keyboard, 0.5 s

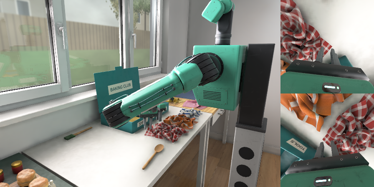R 129 487 1235, 0 100 0, 35 0 -94, 24. L 47 487 1096, 1 100 0, -98 1 -18, 24. Base. Camera 543, 0 24 97, 100 0 0

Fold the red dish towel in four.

R> f20 L> d1 f20 w1
